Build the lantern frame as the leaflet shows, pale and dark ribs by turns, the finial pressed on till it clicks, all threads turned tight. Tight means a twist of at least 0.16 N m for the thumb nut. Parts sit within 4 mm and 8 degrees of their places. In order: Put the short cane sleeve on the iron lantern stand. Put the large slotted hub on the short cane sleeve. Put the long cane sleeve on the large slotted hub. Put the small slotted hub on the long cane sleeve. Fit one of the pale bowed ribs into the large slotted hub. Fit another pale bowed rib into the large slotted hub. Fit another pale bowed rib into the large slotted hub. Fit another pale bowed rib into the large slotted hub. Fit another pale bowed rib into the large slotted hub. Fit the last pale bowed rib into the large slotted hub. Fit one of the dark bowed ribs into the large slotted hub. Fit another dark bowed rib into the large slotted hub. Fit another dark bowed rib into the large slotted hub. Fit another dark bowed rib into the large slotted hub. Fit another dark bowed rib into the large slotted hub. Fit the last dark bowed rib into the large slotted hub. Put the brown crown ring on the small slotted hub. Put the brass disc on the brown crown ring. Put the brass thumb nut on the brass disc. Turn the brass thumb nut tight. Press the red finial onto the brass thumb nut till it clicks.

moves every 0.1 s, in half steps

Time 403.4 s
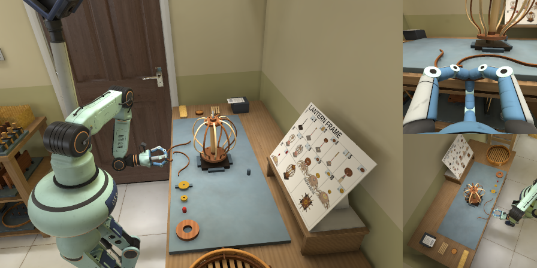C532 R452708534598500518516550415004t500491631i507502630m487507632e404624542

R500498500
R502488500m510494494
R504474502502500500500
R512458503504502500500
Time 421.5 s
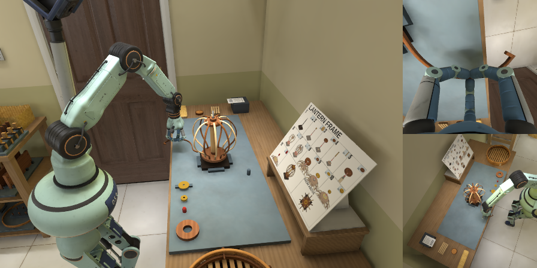C532 R464696554500600501416500555003t500492632i507504632m489507632e430568505

R473492549502436500500
R475494549502436498500
R475494547502438498500
R475496547502436498500
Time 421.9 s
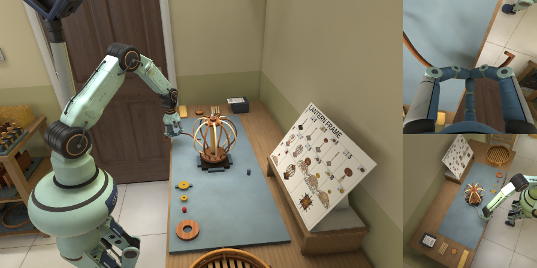C532 R458695564501600502400500510003t500492632i507504632m489507632e427570510

R477502545502436498500
R478510543500436498500
R478514541500438498500
R478520539500438498500
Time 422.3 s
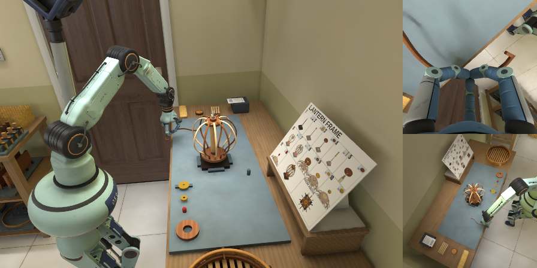C532 R453697573501600502407502463003t500492632i507504632m489507632e424573515

R480526536498436500500
R482534534498438500500
R483538530498442500500
R486534522498454500500
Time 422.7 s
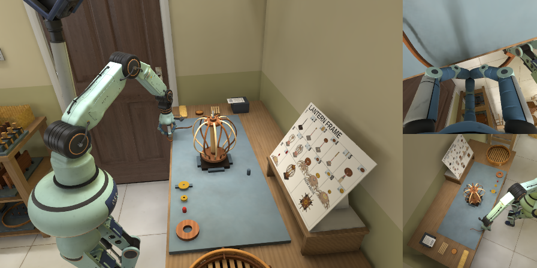C532 R449705580500600500433500426003t500492632i507504632m489507632e423581521

R491526513498466500500
R497514506500482500500
R498506504500492500500
hold
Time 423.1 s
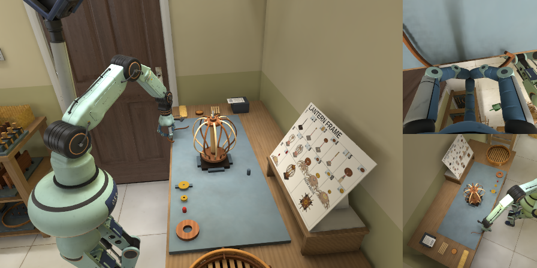C532 R448707581500600500442500418003t500492632i507504632m489507632e422584524

hold
hold
R498508498500506496500
R496516496499510490500
R496520498
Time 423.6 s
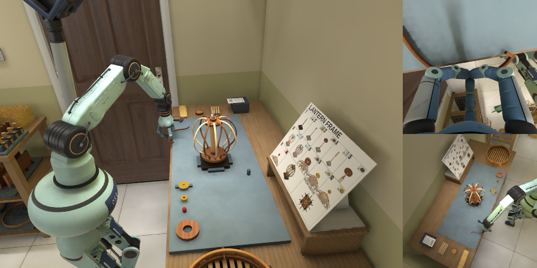C532 R448709581502600499440501420003t500492632i507504632m489507632e422585524

R498516500500502496500
R502510500
Rt500505497i493496495m506496496
Rt500502499i498499499m502499499
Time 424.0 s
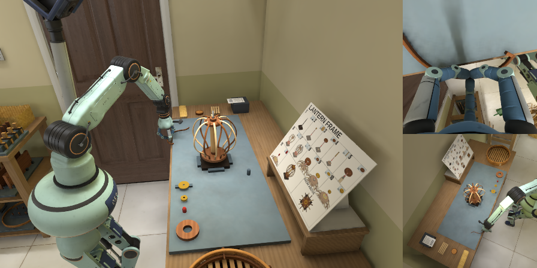C532 R448711581505600499439502421003t500492632i507504632m489507632e421586525

Rt500499500i501501500m499500500
Rt500496500i503502500m497502500
Rt500494500i505503500m496502500
Rt500487500i511507500m491505500
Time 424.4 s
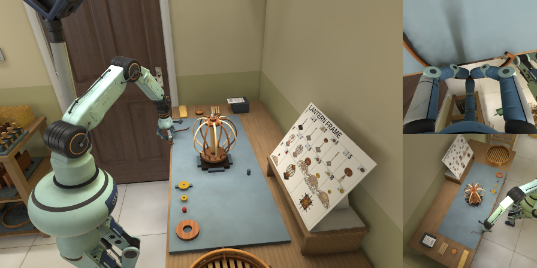C532 R448711581505600499439502421009t500489632i510505632m486508632e421586525

Rt500490500i509506500m493504500
Rt500494500i506504500m498501500
hold
Rm502499501
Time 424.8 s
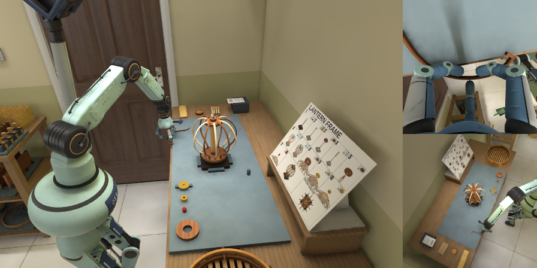C532 R448711581505600499439502421026t500479632i518510632m481511632e421586525

hold
hold
R498484500
R496468500498500498500
